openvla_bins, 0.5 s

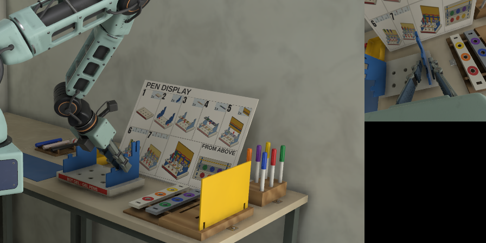R -172 116 1668, 39 61 69, 78 18 -60, 24. Base. Camera 567, 5 -97 -23

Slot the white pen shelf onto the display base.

122 106 110 127 128 128 44 128 128 128
